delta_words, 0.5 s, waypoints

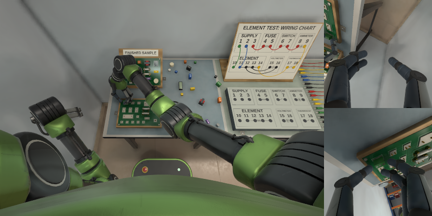R -211 735 383, 8 91 -41, 94 -20 -28, 24, tips 0 -20 143, 12 29 147, -12 13 143. L -418 652 260, 3 91 42, -93 18 -33, 48, tips 0 33 145, 12 -32 147, -12 -32 147. Base. Head 0 65. Camera 741, 0 91 42, 100 0 0

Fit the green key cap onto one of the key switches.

R right 50 up 53 away 25 tipaway 17 ccw 25 tipleft 2 open 10t500495502i500496499m500513504 L right 0 tipaway 0t500500500i500500500m500500500
